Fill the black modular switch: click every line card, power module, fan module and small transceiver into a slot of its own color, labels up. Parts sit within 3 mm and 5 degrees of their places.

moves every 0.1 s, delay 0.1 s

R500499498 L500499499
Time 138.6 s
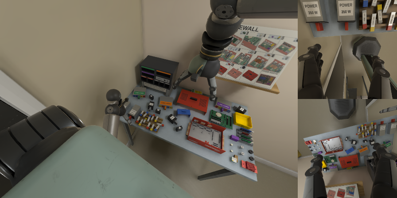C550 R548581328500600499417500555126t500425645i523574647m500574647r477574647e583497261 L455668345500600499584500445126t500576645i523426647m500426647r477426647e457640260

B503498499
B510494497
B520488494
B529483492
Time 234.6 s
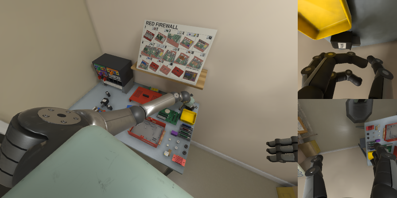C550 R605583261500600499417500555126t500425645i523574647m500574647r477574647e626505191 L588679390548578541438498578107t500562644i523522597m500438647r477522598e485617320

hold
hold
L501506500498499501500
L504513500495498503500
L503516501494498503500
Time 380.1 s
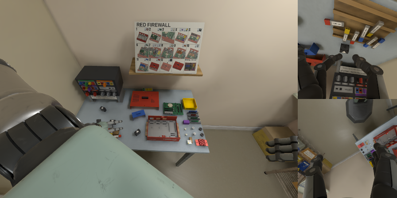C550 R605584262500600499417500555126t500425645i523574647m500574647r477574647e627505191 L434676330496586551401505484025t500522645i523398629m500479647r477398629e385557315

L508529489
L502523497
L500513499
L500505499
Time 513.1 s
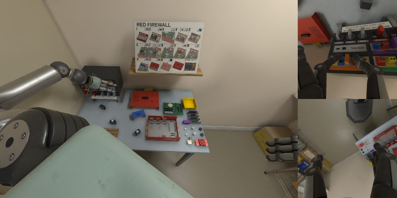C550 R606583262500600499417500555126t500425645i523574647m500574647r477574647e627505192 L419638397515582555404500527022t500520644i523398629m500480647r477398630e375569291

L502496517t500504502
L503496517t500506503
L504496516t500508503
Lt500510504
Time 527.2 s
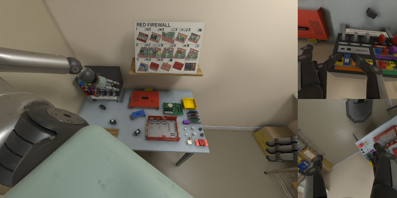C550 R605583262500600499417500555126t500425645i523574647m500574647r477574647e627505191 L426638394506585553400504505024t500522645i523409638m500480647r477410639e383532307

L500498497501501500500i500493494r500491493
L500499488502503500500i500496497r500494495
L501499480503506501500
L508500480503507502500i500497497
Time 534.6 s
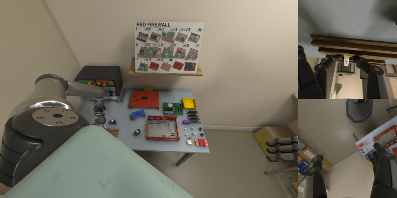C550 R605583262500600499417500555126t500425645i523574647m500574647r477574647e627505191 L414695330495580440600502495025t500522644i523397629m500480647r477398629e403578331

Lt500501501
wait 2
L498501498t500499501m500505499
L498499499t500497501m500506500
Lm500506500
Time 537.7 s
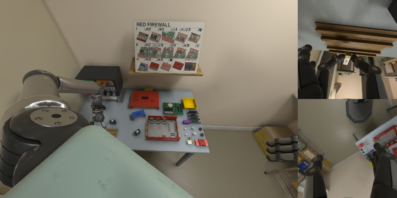C550 R605583262500600499417500555126t500425645i523574647m500574647r477574647e627505191 L415685331497581441600505502012t500517644i523410638m500487646r477410638e397570327

L505482514509470507500
L506480515509467508500
L506480516509465507500
L507479517510464507500
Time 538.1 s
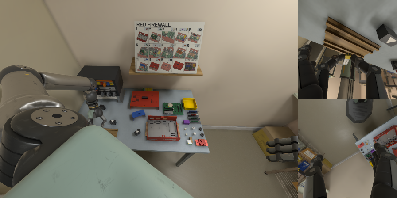C550 R605583262500600499417500555126t500425645i523574647m500574647r477574647e627505191 L417679337510587452591512540012t500517644i523410638m500487646r477410638e391562322

L507480517510465508500
L508480517510466508500
L508480516509465508500
L508480516509464507500
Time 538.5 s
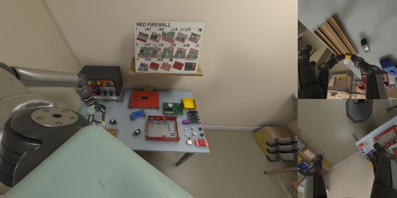C550 R605583262500600499417500555126t500425645i523574647m500574647r477574647e627505191 L420671345519595474556511582012t500517644i523410638m500487646r477410638e384551313

L507480516508464505500
L507480516507464503500t500496499i500500501m500506498r500501501e492491483
L508480517506463502500t500497499i500501501m500504499r500502501
L508480517506464501500t500496499i500502502m500505498r500502502
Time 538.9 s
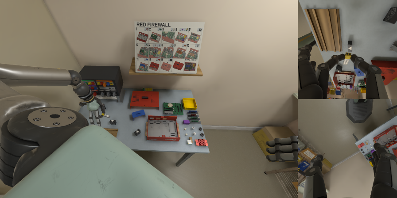C550 R605583262500600499417500555126t500425645i523574647m500574647r477574647e627505191 L423662354519598496505503600012t500517644i523409638m500487646r477410638e379545305

L507480517505464499500t500495499i500504503m500507498r500503502
L508480517505464497500i500505503m500508497r500504502
L508480518505463496500t500495498i500506503m500509496r500506503
L508481517505464495500t500494498i500505503m500510496r500506503
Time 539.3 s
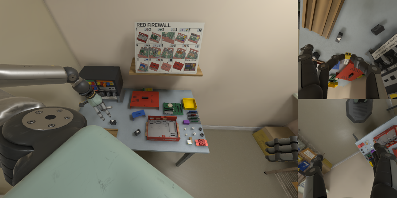C550 R605584262500600499417500555126t500425645i523574647m500574647r477574647e627505191 L426654362517597514452496588012t500516645i523412640m500487647r477413640e377542300

L508481517504464494500i500506503r500505503e498504496
L507481517504464495500i500505503r500505503e499507500
L507480517505464495500
L508481517505464495500
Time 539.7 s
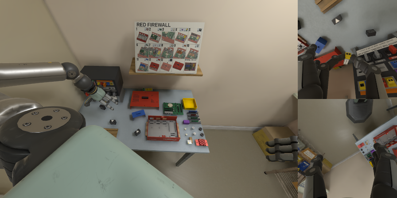C550 R605584262500600499417500555126t500425645i523574647m500574647r477574647e627505192 L429646371513595529414496550011t500516645i523419644m500488646r477419644e377543298

L508482517504466495500
L507485517503473496500
L506489518503480498500
L503494517501489499500
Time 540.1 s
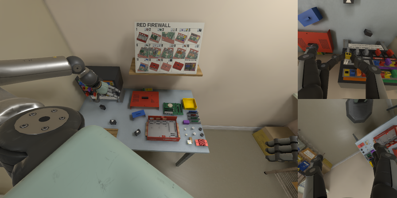C550 R605584262500600499417500555126t500425645i523574647m500574647r477574647e627505192 L432638379503592539400502504011t500516645i523421645m500488646r477421645e378546303

L501497516t500496499m500507498
L500499511500499500500t500498499i500496498m500504499r500496498
L500499506i500493496r500492496
L500498502i500492495r500491495
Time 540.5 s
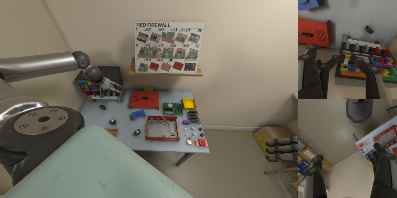C550 R605584262500600499417500555126t500425645i523574647m500574647r477574647e627505191 L433637386500592540400503493012t500517645i523419644m500487647r477420644e381549309

L501498500t500497499i500493496r500493496
hold
L500499499i500496498r500497498
hold
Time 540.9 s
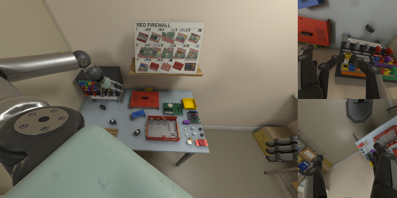C550 R605584262500600499417500555126t500425645i523574647m500574647r477574647e627505191 L433637387500592540400503493012t500517645i523412640m500487647r477412640e381549309

hold
L499498500502501500500
L499498502504501500500
L499498502
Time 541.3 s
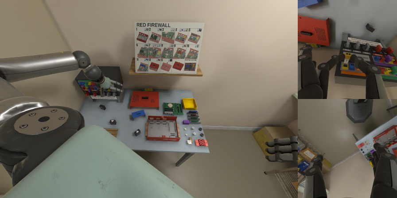C550 R605584262500600499417500555126t500425645i523574647m500574647r477574647e627505191 L432637388500590543400503494012t500517645i523409639m500487647r477410639e381548308

L499498501502501500500
L500498500502501500500
L500499499
hold
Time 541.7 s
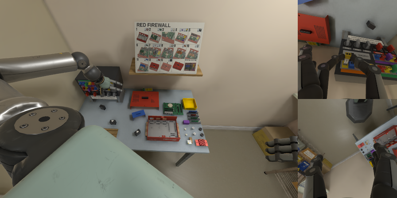C550 R605584262500600499417500555126t500425645i523574647m500574647r477574647e627505191 L432637389500590544400503495012t500517645i523409639m500487647r477410639e380548308

hold
L500498499
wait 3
L500499500
L500498503
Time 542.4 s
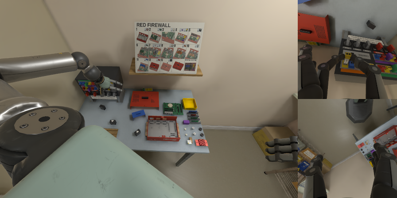C550 R605584262500600499417500555126t500425645i523574647m500574647r477574647e627505191 L432636389500590545400503495012t500517645i523409639m500487647r477410639e380548308

L501498504
L501499504
L500499502501500500500
hold
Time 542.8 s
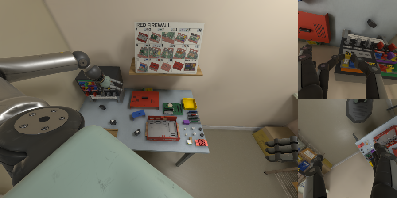C550 R605584262500600499417500555126t500425645i523574647m500574647r477574647e627505191 L432636391500590545400503495012t500517645i523409639m500487647r477410639e381549309

hold
hold
hold
L501499501
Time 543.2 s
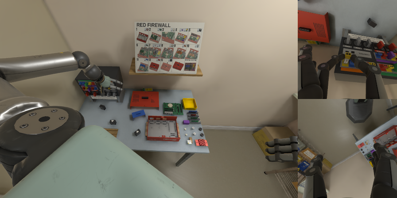C550 R605584262500600499417500555126t500425645i523574647m500574647r477574647e627505191 L432636391500589545400503495012t500517645i523409639m500487647r477410639e381549309

L501499504
L501498505
L500498505
hold
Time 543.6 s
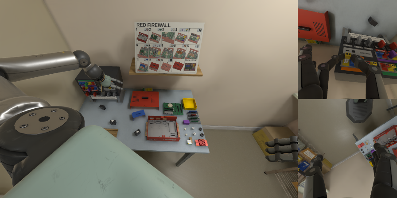C550 R605584262500600499417500555126t500425645i523574647m500574647r477574647e627505191 L432636394500589545400503495012t500517645i523409639m500487647r477410639e382549310

hold
hold
hold
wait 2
L501499498
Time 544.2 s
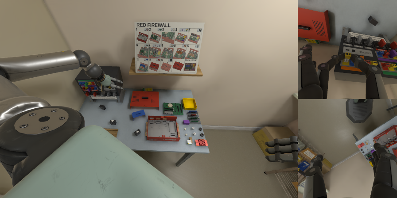C550 R605584262500600499417500555126t500425645i523574647m500574647r477574647e627505191 L432636394500589545400503495012t500517645i523409639m500487647r477410639e382549310

hold
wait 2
Lt500499500m500503499
Lt500499500m500501500
Lt500501500m500499500
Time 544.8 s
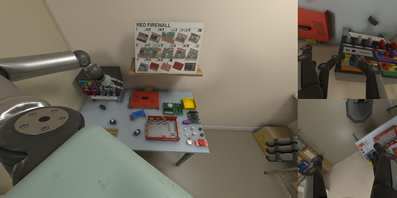C550 R605584262500600499417500555126t500425645i523574647m500574647r477574647e627505191 L432636394500589545400503495012t500517645i523409639m500487647r477410639e382549310

Lm500499500
Lt500502500m500499500
Lm500499500
Lt500505500i500499499m500495500r500499499
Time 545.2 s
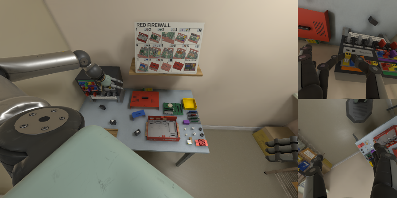C550 R605584262500600499417500555126t500425645i523574647m500574647r477574647e627505191 L432636394500589545400503495015t500518645i523409639m500486647r477410639e382549310

Lt500504500i500494496m500494500r500493496
Lt500503500i500491493r500491493
Lt500501500i500491493r500491493
hold
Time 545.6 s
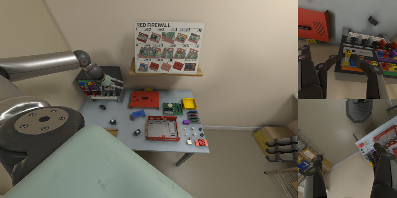C550 R605584262500600499417500555126t500425645i523574647m500574647r477574647e627505191 L432636394500589545400503495024t500522645i523404635m500481647r477404635e382549310

Lr500494495
L500499496501502500500i500496496m500500499
L499499490503505500500
L500499484506508500500i500496496
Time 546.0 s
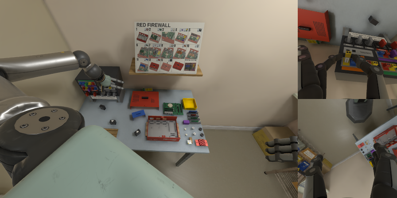C550 R605584262500600499417500555126t500425645i523574647m500574647r477574647e627505191 L432636392502588547400503499025t500522645i523402633m500480646r477399630e381548308

L504500482508510501500i500498498
L508501484508511501500
L511503489506510501500e496499491
L510502497504507500500i500495495
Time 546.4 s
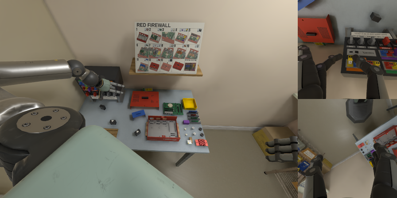C550 R605584262500600499417500555126t500425645i523574647m500574647r477574647e627505192 L435637387507584554401501512025t500522645i523403634m500480646r477398630e378545302

L507501504503504500500
L503500509502502500500
L502500514
L501498516
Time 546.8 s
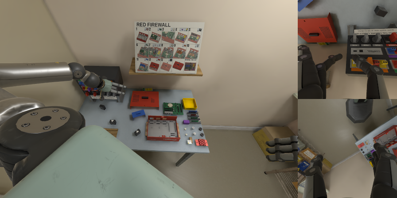C550 R605583262500600499417500555126t500425645i523574647m500574647r477574647e627505191 L437638390510582557402500518024t500522645i523402634m500480646r477398630e378546302

L501497518
L501500515
L501499512
L501498512
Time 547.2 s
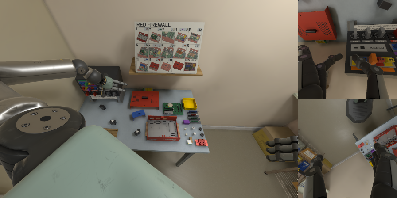C550 R605583262500600499417500555126t500425645i523574647m500574647r477574647e627505191 L437638396510582556402500518023t500520644i523402634m500480646r477398630e380548307

L501497516t500503501
L502497518t500504502
hold
Lt500507503
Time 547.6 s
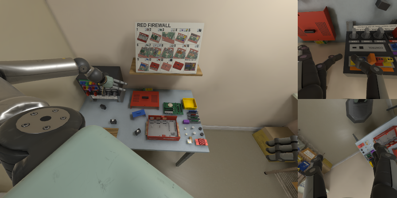C549 R606583263500600500417500555126t500425645i523574647m500574647r477574647e627505194 L437638399509583555401500517021t500518643i523402634m500480646r477398630e381549311

hold
Lt500508504
L504497510t500513504m500496501
L503497499t500519503m500492500
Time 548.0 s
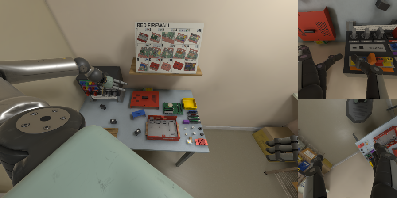C549 R606583263500600500417500555126t500425645i523574647m500574647r477574647e627505194 L437638399509583555401500516022t500519644i523402634m500480646r477398630e381549311

L499500487t500523502m500489500
L493504475501502500500t500526500m500488500
L486511471500503500500t500516499m500488500
L476520477500503500500t500507499m500488500e493494483
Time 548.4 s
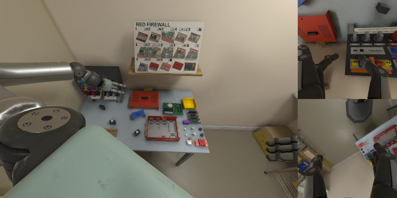C550 R605584262500600499417500555126t500425645i523574647m500574647r477574647e627505190 L436639390511582556402500518056t500542646i523402634m500468647r477398630e378546303

L470528487500504500500t500504499m500488500
L466533495500504500500
L464536498500505500500
L465537498500505500500
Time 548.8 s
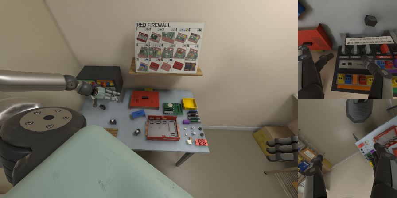C550 R606583262500600500417500555126t500425645i523574647m500574647r477574647e627505192 L423652386513582555403500523074t500547645i523402634m500456647r477398630e377544300

L464537497500505500500
L463536496500504500500
L470534498500503500500
L480533502500502501500
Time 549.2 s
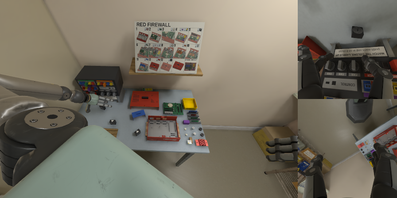C550 R605583262500600499417500555126t500425645i523574647m500574647r477574647e627505191 L407669385517583554405500530075t500548645i523402634m500455647r477398630e378546303

L491528505t500499500
L497521506500501500500
L501513504
L501507502
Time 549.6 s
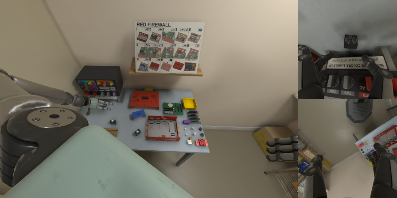C550 R606583262500600499417500555126t500425645i523574647m500574647r477574647e627505191 L404680388519583553405501532075t500547645i523402634m500455647r477398630e382554311

L500503500
L499501499
hold
hold
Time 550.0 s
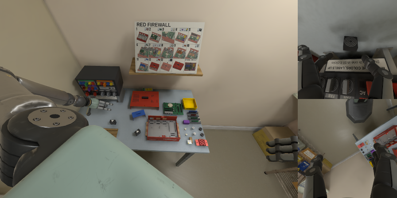C550 R605583262500600499417500555126t500425645i523574647m500574647r477574647e627505191 L404682389518583553405501532075t500547645i523402634m500455647r477398630e383556313

L501499499
hold
hold
L501505498
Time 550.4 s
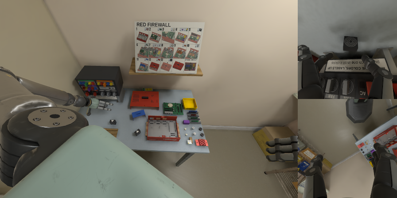C550 R606583262500600499417500555126t500425645i523574647m500574647r477574647e627505191 L404682388518583553405501532075t500547645i523402634m500455647r477398630e383556313

L501513498
L501516499500500501500
L502514499
L503509497
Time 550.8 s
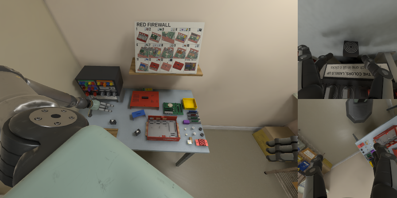C550 R606583262500600499417500555126t500425645i523574647m500574647r477574647e627505191 L405688389518583553405500532075t500547645i523402634m500455647r477398630e385559316

L504503496
L506498497
L506495497
L504494497
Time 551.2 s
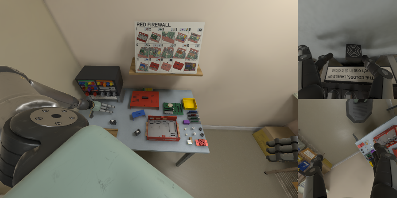C550 R606583262500600499417500555126t500425645i523574647m500574647r477574647e627505191 L406690388518583553405500532075t500547645i523402634m500455647r477398630e386561317

L504494497
L505494498
L505494498
L506495497
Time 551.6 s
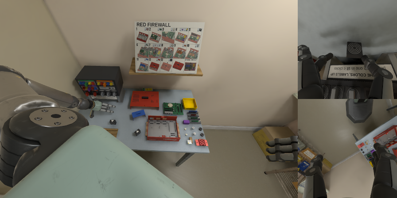C550 R605583262500600499417500555126t500425645i523574647m500574647r477574647e627505191 L408688387518583553405500532075t500547645i523402634m500455647r477398630e385559316

L505495497
L505495497
L505496497
L506496497
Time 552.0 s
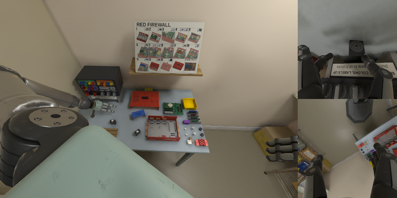C550 R605583262500600499417500555126t500425645i523574647m500574647r477574647e627505191 L411686386518583553405500532075t500547645i523402634m500455647r477398630e385558315

L506496497
L506496496
L506497496
L506497497
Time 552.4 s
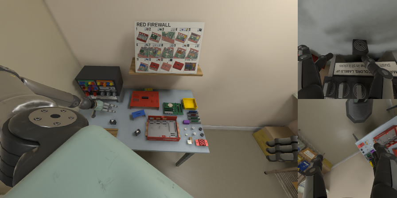C550 R605583262500600499417500555126t500425645i523574647m500574647r477574647e627505191 L413685385518583553405500532075t500547645i523402634m500455647r477398630e384557314

L507497497
L507498497500499500500
L506498497
L507498497
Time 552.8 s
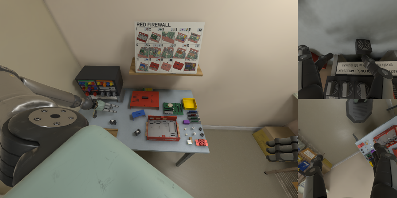C550 R605583262500600499417500555126t500425645i523574647m500574647r477574647e627505191 L416684385517583553405500531075t500547645i523402634m500455647r477398630e384557314

L506498496
L506499496
L505499497
L504499498
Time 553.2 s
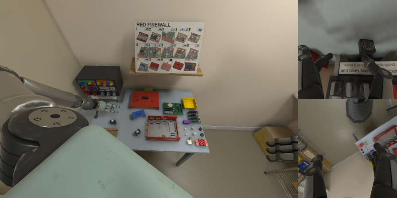C550 R605583262500600499417500555126t500425645i523574647m500574647r477574647e627505191 L418684384517583553405500531075t500547645i523402634m500455647r477398630e384557314

L502498498
L501492496
L501486494
L500483494
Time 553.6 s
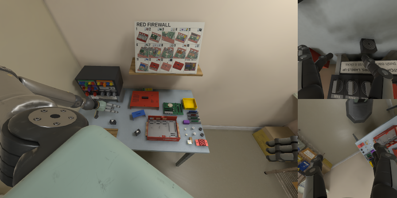C550 R605583262500600499417500555126t500425645i523574647m500574647r477574647e627505191 L419682383517583553405500531075t500547645i523402634m500455647r477398630e384556313

L500485495
L500490496
hold
hold
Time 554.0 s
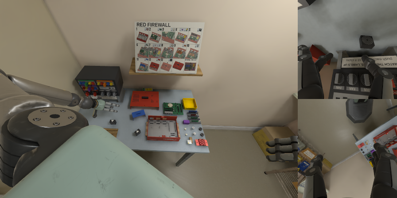C550 R605583262500600499417500555126t500425645i523574647m500574647r477574647e627505192 L419677382517583553405500531075t500547645i523402634m500455647r477398630e382552310

hold
hold
L492502503499501500500t500499500m500502500
L483506507498501501500t500496500m500505500
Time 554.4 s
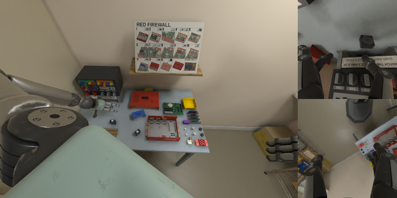C550 R605583262500600499417500555126t500425645i523574647m500574647r477574647e627505191 L419677382517583553405500532075t500547645i523402633m500455647r477398630e382552310

L477508510497501501500
L476509511497501501500t500495500m500505500
L476510511497501501500t500499500m500502500
L480511509498501501500t500491499i500496497m500513498r500501501
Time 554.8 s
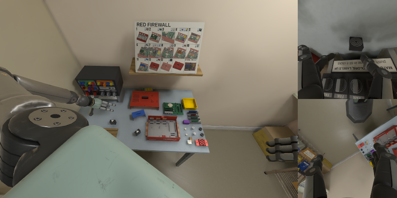C550 R605583262500600499417500555126t500425645i523574647m500574647r477574647e627505191 L409682387517585549406500533066t500543645i523402634m500460647r477398630e383554312

L488513504t500499500i500495496m500501500r500500499
L496515500t500495500m500505500
L499515499500500500500t500501501m500495501
L499513499t500501500r500496496
